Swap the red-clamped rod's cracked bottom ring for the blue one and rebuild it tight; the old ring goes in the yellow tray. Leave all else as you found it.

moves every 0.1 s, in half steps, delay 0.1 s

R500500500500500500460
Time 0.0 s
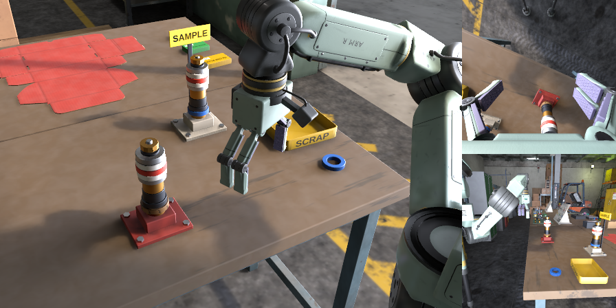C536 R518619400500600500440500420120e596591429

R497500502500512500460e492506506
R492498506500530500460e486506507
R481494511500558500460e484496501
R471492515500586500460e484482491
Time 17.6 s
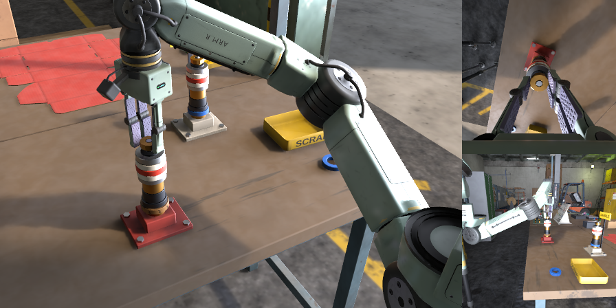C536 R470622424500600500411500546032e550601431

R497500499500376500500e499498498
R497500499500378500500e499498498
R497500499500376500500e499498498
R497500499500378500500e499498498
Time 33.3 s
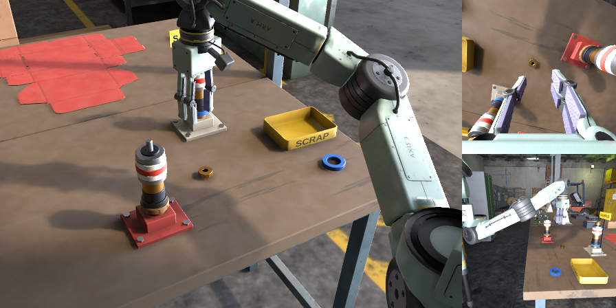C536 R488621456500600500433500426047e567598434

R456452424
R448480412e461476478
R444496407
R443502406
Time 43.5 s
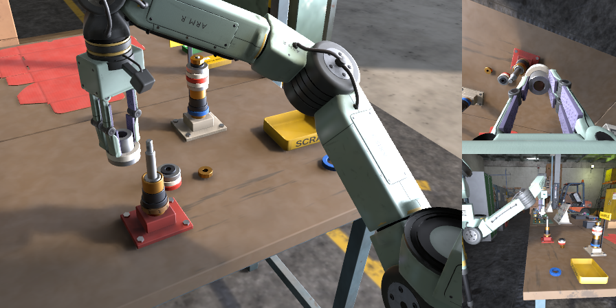C536 R460613404500600501433501426035e540589419

R474590450e486528512
R482600466e492536520
R489604476
R493606486
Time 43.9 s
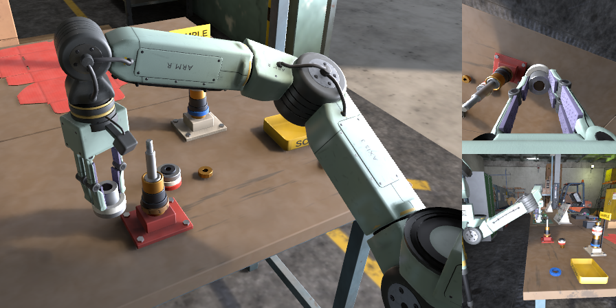C536 R455635395500600500433500426035e538597422

R496606491
R497602495
R498592497
R500568500
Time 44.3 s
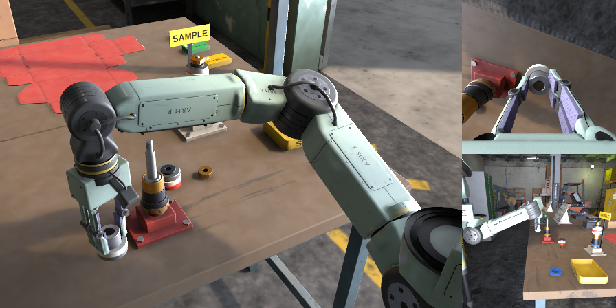C536 R454654394500600500433500426035e538604426

R501544502
R502522499
R500510500
hold
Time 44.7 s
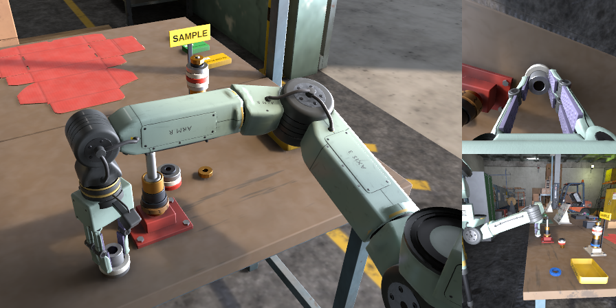C536 R454664394500600500432500426035e538610429

hold
hold
R500502500500500500510
R500502500500500500508
hold
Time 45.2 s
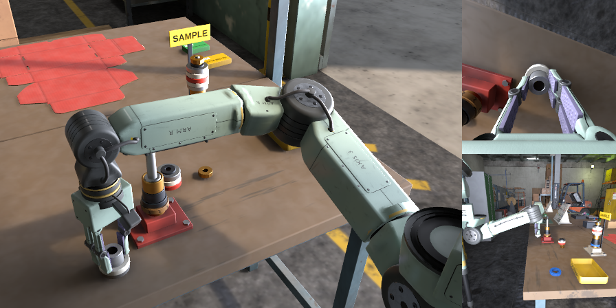C536 R454664394500600500432500426039e538610429

hold
R502492499500500500506
R500478500
R501454502
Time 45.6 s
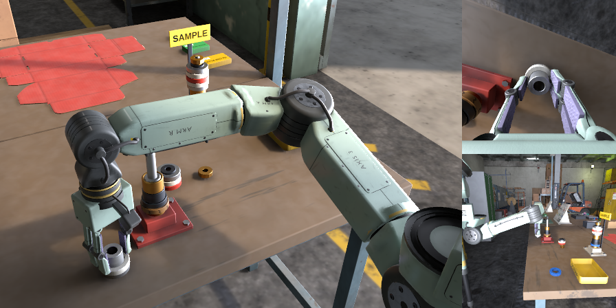C536 R454663394500600500433500426043e538609428

R507430503501500502500
R523424509507500507517
R545436520516500516500e558476518
R565452528523500523500e586486531
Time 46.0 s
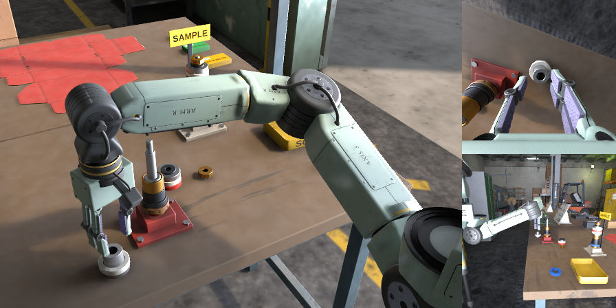C536 R458649395496600504433500426050e544602429

R573474533525500526500e600494534
R576488533526500528500e601514535
R575496536526500528500e602526532
R564502544525500526500e598522523
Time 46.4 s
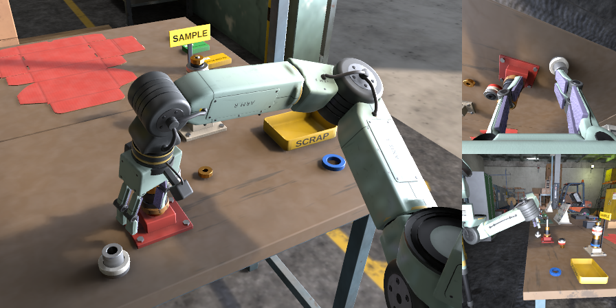C536 R471643401478596520433500426060e561603435

R540508552522500521500e583520516
R504516560516500516500
R469524565508500509500
R453524559
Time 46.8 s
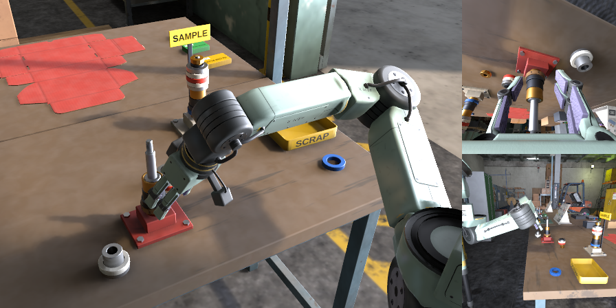C536 R479646414461585535433500426060e578609439

R459518542
R472510526501500502500
R486504515
R493502504
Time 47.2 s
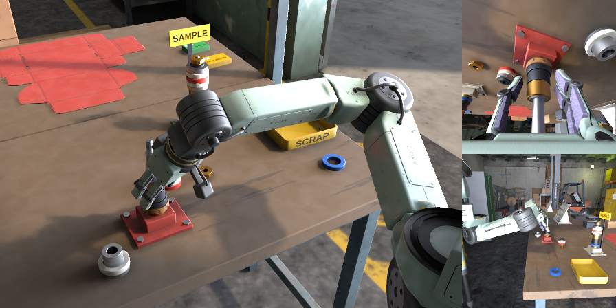C536 R471649422461585536433500426060e575611440

hold
hold
R500500500500500500475
hold
